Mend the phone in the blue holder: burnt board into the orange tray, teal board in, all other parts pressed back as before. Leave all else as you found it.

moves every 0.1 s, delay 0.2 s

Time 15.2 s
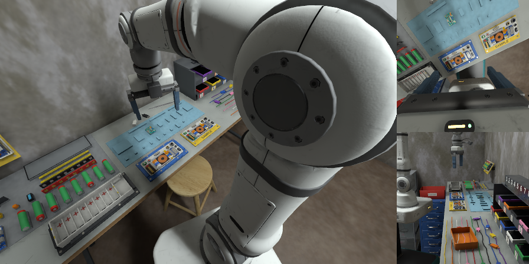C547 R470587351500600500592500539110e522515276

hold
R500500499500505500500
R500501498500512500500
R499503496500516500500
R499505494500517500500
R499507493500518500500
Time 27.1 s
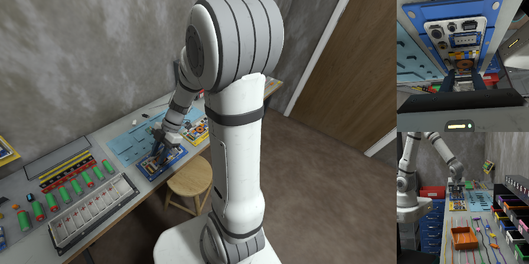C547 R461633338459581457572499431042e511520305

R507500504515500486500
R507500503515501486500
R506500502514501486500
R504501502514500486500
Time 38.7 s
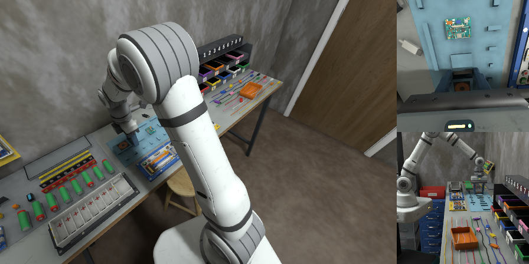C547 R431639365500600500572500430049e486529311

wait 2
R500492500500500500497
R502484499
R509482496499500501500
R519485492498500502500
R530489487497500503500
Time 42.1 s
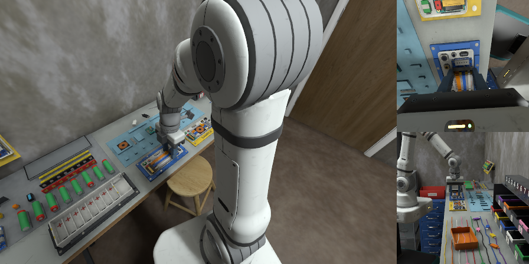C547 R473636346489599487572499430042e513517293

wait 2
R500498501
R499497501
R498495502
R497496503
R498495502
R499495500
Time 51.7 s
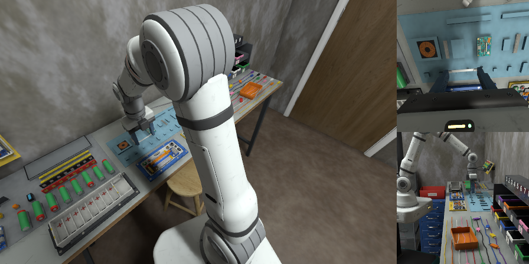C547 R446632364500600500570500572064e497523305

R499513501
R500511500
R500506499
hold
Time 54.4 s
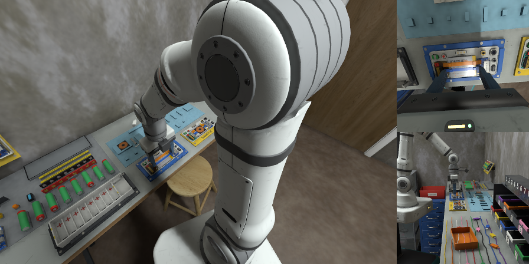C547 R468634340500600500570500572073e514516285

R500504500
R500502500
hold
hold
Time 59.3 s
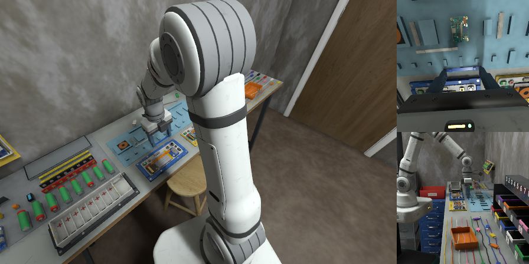C547 R462636365500600500570500572073e504521304

R505493460
R506498461
R505503469
R503507479
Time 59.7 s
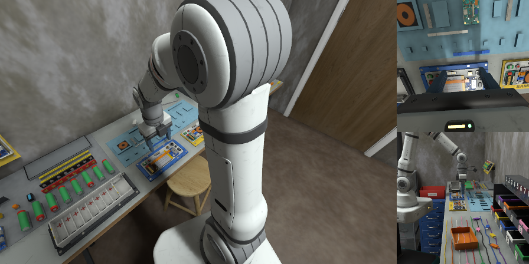C547 R464631353500600500570500572073e509518293

R502508487
R500508494
R500507498
R500506500
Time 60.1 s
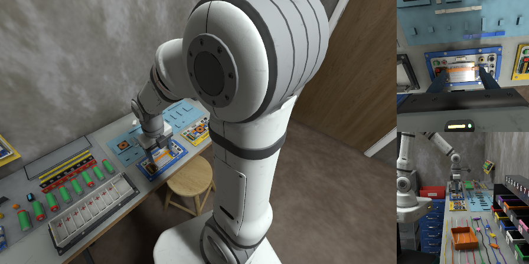C547 R465633343500600500570500572073e512516288

R500505500
hold
hold
R500500500500500500492
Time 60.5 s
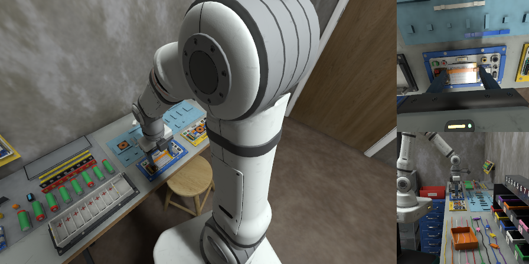C547 R465636342500600500570500572073e511517289

hold
hold
R500501500500500500492
hold
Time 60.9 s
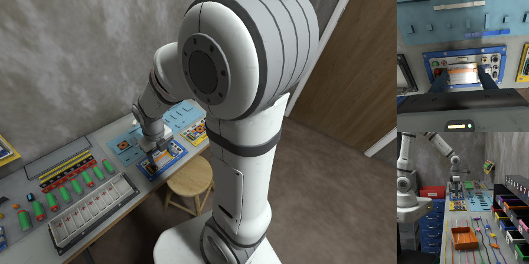C547 R465636342500600500570500572065e511517289

R500501500500500500492
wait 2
R500497500
R500494500
R500491500
R500493500
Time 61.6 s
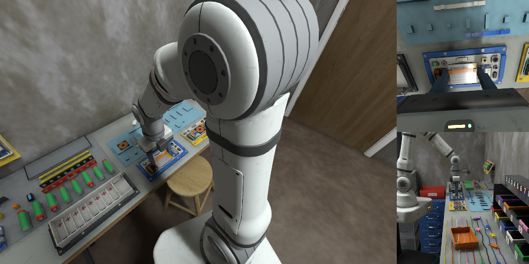C547 R465636342500600500570500572064e511517289

R500494500
R499494500
R491494502
R481495505
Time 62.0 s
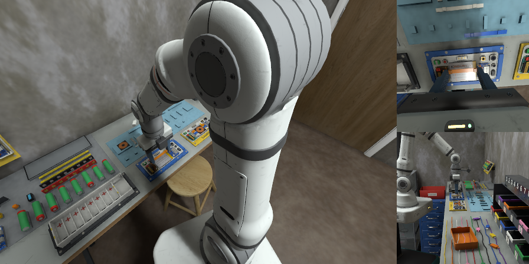C547 R465633342500600500570500572064e513516287

R470498508
R463499509
R464502509
R471506507
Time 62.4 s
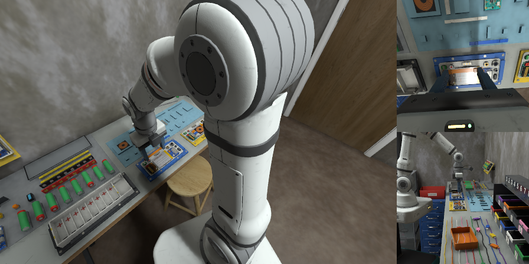C547 R458631344500600500570500572064e509517290

R481509505
R488510503
R495512501
R499513500
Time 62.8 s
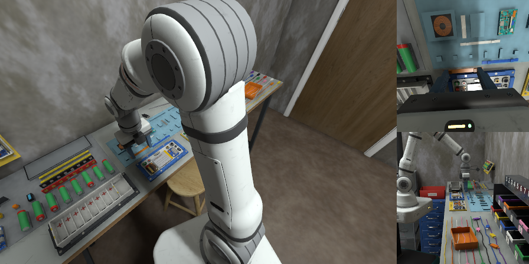C547 R446633347500600500570500572064e500520296

R500510500
R500506500
hold
hold
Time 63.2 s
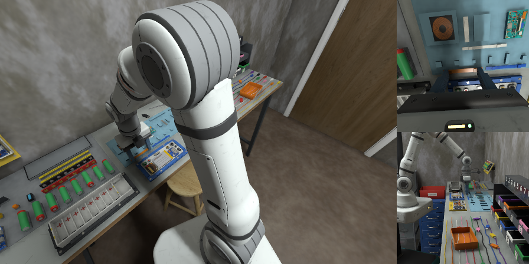C547 R444638348500600500570500572064e497521299

hold
R500500500500500500514
hold
hold
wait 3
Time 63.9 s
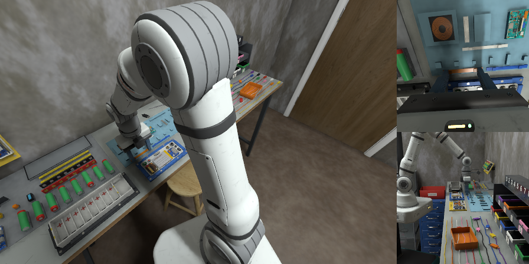C547 R444638348500600500570500572064e497521299

hold
hold
R500493500500500500460
R501486499500500500460
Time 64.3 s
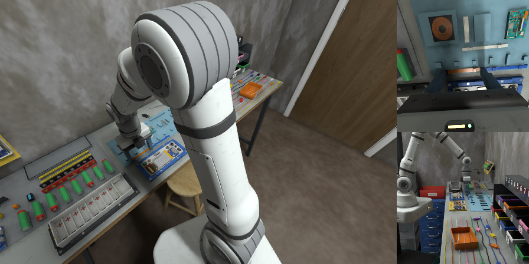C547 R444638348500600500570500572078e497521299

R503483494502500502460
R507485488504500503460
R512489480504500504460
R515493476504500505466
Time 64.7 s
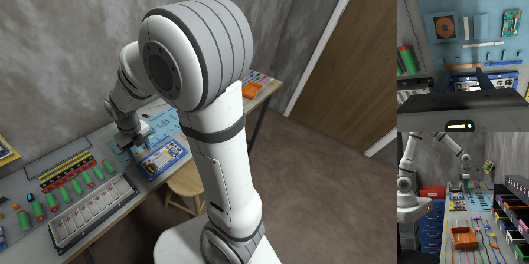C547 R445633346498600502570500572054e500520296

R514498477504500505500
R511503480505500505500
R507507487505500504500
R505508492504500504500
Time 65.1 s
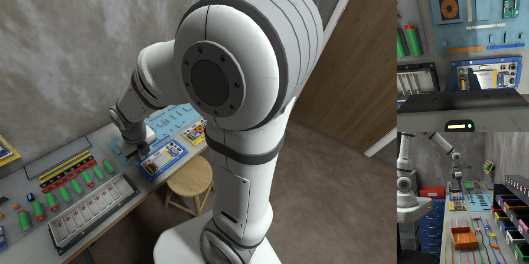C547 R451631337491599509570500572018e511516286

R502508496
R501508499
R500507500500500500500
R500506500
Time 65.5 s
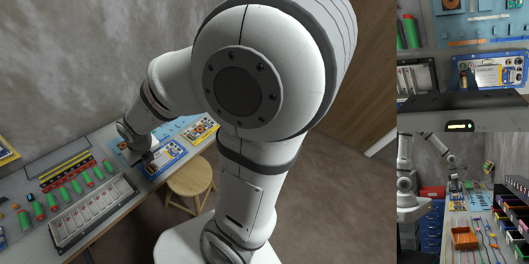C547 R452635334487598513570500572015e515516282

hold
hold
R500501500500500500494
hold
R500501500500500500494
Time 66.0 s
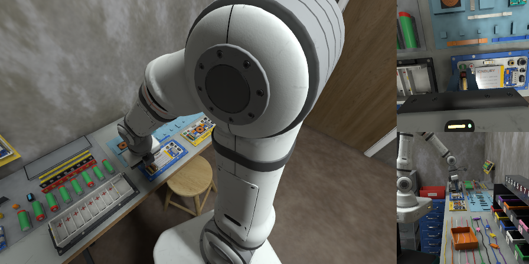C547 R452636334487598513570500572015e513516283

R500501500500500500496
hold
R500501499500500500497
R500501499500500500497
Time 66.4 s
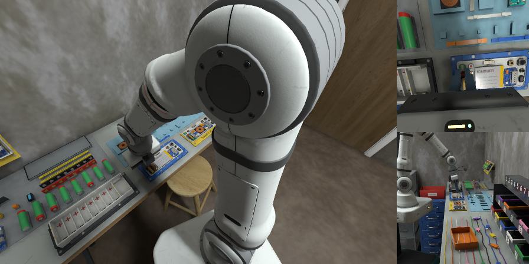C547 R452636334487598514570500572009e513516283

hold
hold
R500497499
R500494499
R500492500
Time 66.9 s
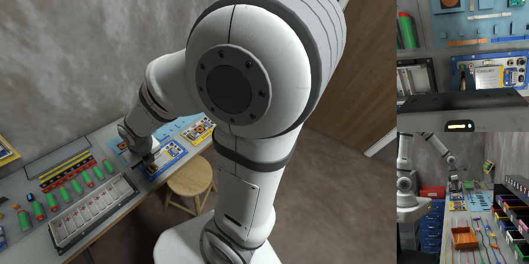C547 R452636334487598514570499572009e513516283

R499493501
R499494500
R499494501
R494494505
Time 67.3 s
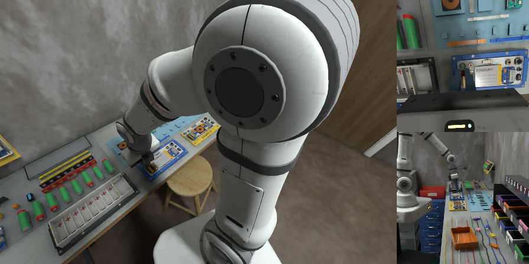C547 R452634334487598514570499572009e515516282

R487494510
R478496515
R471498520
R467500523
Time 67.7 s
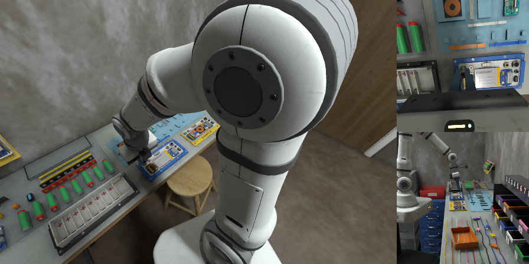C547 R450631336487598514570499572009e514516283

R467501523
R472503520
R478506516
R486508510
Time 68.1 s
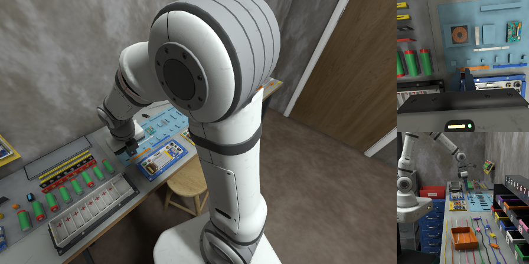C547 R437631345487598513570499572009e503518291

R492510506
R496513503
R498515501
R500512499
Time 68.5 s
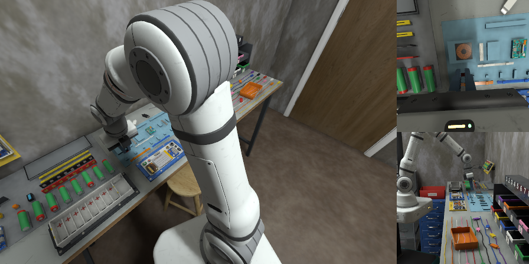C547 R430634350487598513570499572009e496521296

R501506499
R501502500
hold
hold
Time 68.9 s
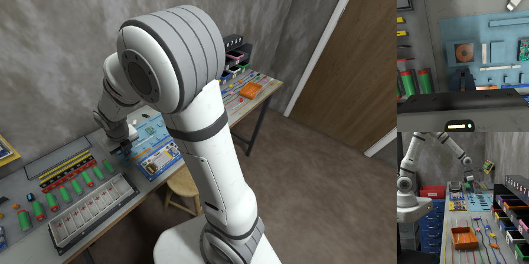C547 R429639350487598514570499572009e494522298

R500501500500500500508
hold
hold
hold
hold
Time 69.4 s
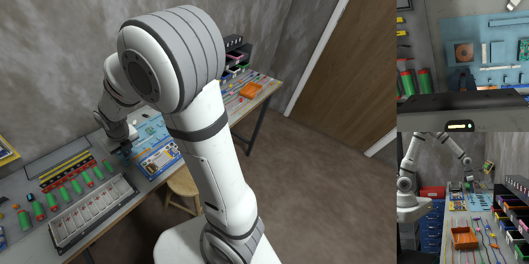C547 R429639350487598514570500572016e494522298

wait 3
R500493500500500500520
R500485499499502500500
R503482498498508501500
R506485496497515501500
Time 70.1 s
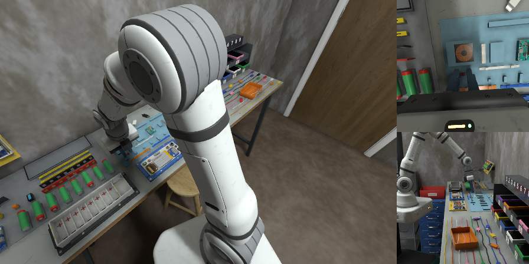C547 R430637350487598514570500571019e494522298

R509489493496518501500
R511492491496519500500
R513496490496519500500
R514499489496519500500
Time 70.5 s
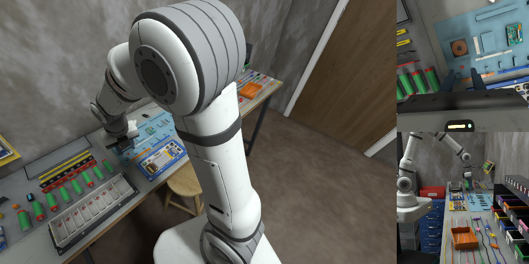C547 R432631348488599512583504555037e498520295

R514500489496519500500
R514499489496519500500
R514500488497519500500
R515500488497519500500
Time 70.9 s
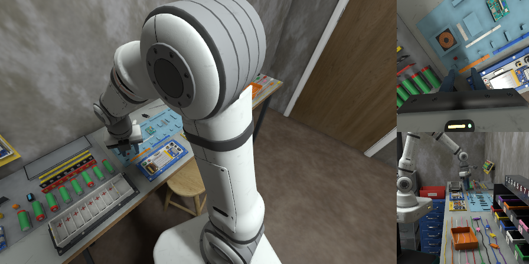C547 R438631343491599509595506529037e502519292

R515500489497519500500
R514500490497520499500
R514499489497519499500
R514500488497519499500
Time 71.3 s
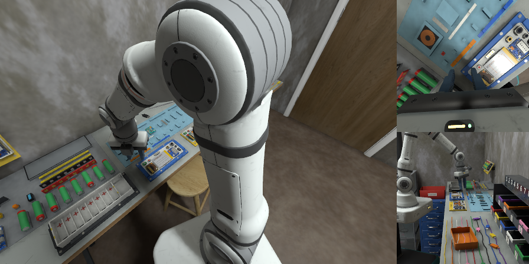C547 R444631338493600507600507501037e506517289

R514499489497519500500
R514500489497519499500
R514500489497519499500
R513501489498519499500
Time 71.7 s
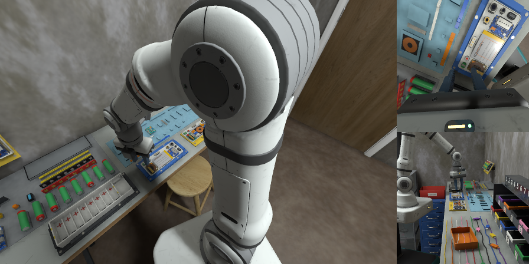C547 R450630334496600504596505472037e510516286

R512503491498519499500
R509504493498519498500
R506506495498519498500
R503508497498518499500
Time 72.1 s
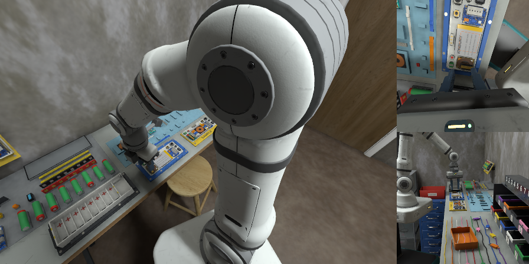C547 R456631329498600502584502446037e514516283

R502510499499512499500
R501510500
R500508500500500500500
R500505500
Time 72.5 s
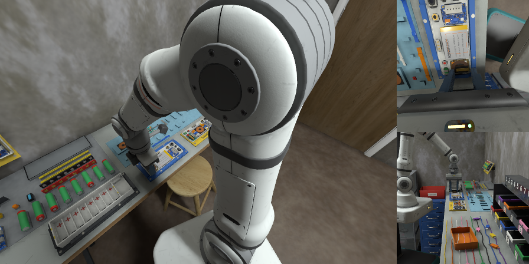C547 R457635328501600500571500430037e512516284

R500503500
hold
hold
R500500500500500500492
hold
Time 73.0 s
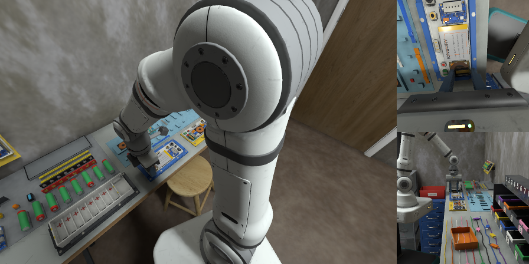C547 R457637328500600500571500430037e511516285

hold
hold
R500500500500500500492
hold
R500501500500500500492
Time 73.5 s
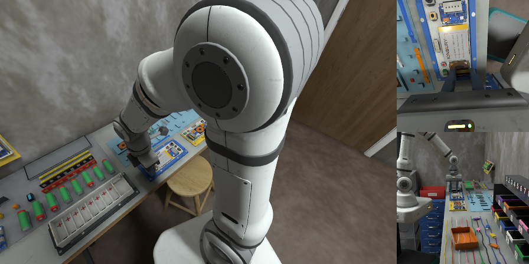C547 R457637328500600500571500430031e511516285

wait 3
R500497500
R500494500
R500491500
R500492499
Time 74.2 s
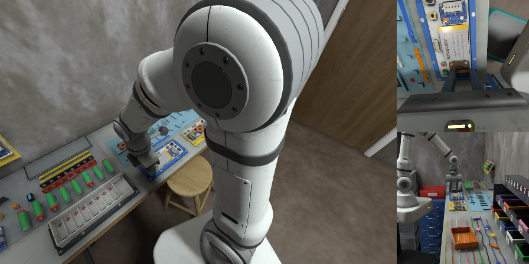C547 R457637328500600500571500430030e511516285

R500495500
R499494501
R497493508
R494493517
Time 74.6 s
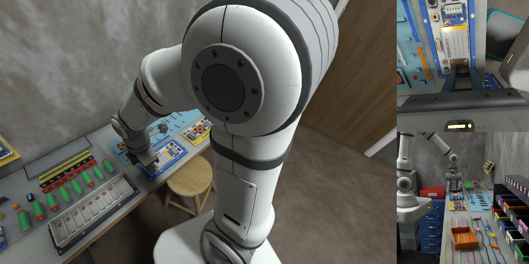C547 R457634328500600500571500430030e513516284

R491495529
R488497537
R486499542
R485500544
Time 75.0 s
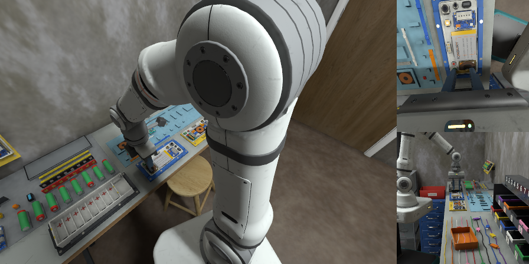C547 R455631335500600500571500430030e510517287

R485500545
R485500545
R485501544
R486501542
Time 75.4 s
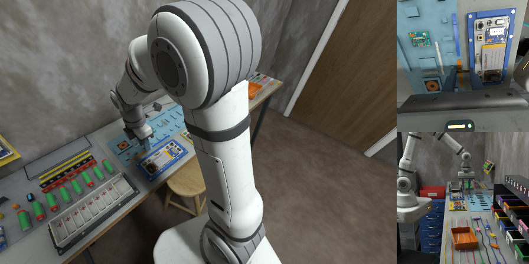C547 R448631353500600500571499430030e501520298

R488503536
R491506528
R494509518
R496511511
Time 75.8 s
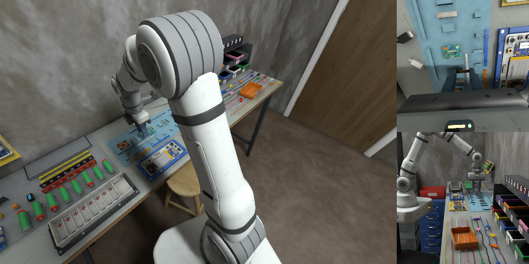C547 R443631371500600500571499430030e494526310

R498513505
R500515501
R500512500
R500507500
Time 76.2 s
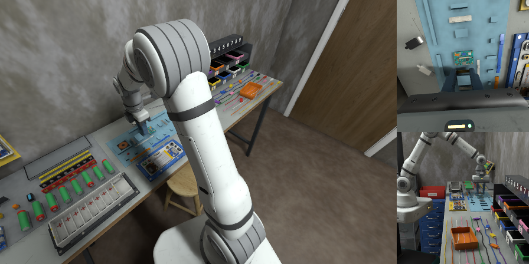C547 R440636376500600500571500430030e490529315

hold
hold
R500501499500500500513
hold
hold
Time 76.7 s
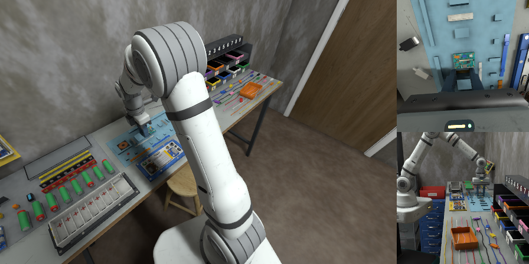C547 R440639377500600500571500430030e489530316

R501501500
hold
hold
hold
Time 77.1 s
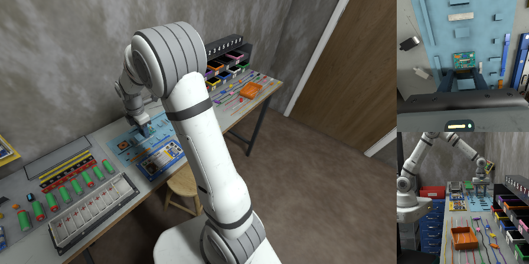C547 R440639377500600500571500430043e489530316

hold
R501492500500500500489
R501484498
R503481491
R506484483
R510488472
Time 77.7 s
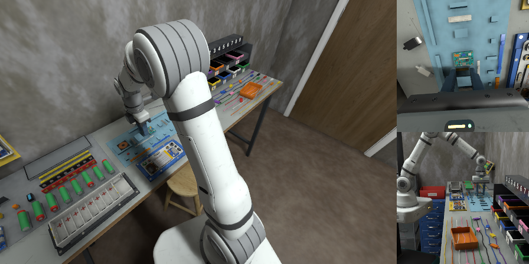C547 R441635376500600500571500430032e490529315

R512492463
R513495458
R514498456
R515499455
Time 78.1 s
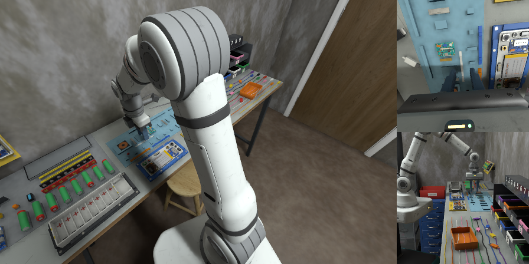C547 R445631363500600500571500430032e496524306

R516500455
R515500456
R514500458
R512502464
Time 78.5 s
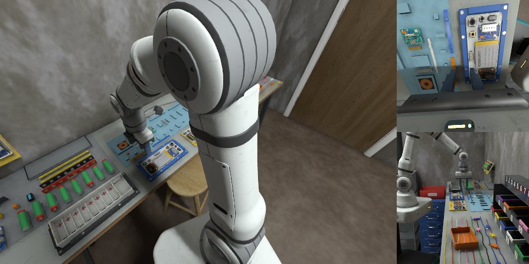C547 R452631344500600500571500430032e505518293

R510504472
R506507482
R504508489
R501509495
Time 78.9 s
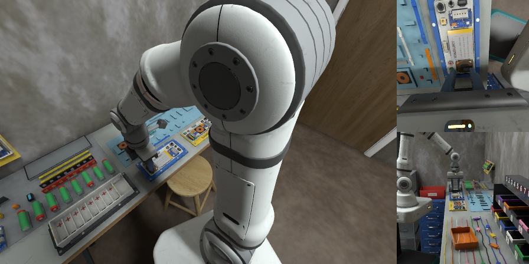C547 R456632330500600500571500430032e512516284

R500509498
R500508500
R500506500
R500503500
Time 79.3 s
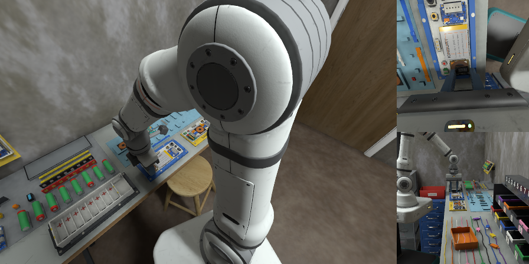C547 R457636328500600500571500430032e512516284

hold
hold
R500500500500500500492
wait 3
R500501500500500500492
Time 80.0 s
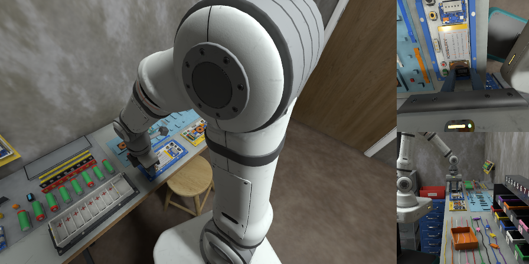C547 R457637328500600500571500430032e511516285

hold
R500501500500500500492
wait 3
R500497500
R500494500
